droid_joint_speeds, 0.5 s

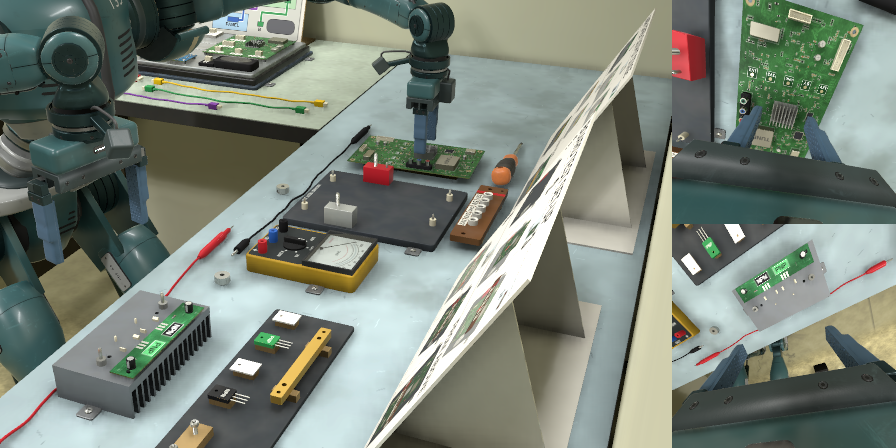R joints 107 54 -94 102 -78 97 -132, 451 -261 960, 0 0 -100, 0 -100 0, 110. L joints 101 73 -107 91 94 -84 35, 451 447 848, 0 0 -100, -29 96 0, 60. Torso joints 295. Base. Camera 1192 -788 1413, -54 71 -46, 80 61 0

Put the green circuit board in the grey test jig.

[0.00, 0.00, 0.00, 0.00, 0.00, 0.00, 0.00, 0.00, -0.06, -0.01, -0.01, -0.01, -0.02, 0.07, 0.00, 0.46, 0.000, 0.000, 0.000, 0.000]
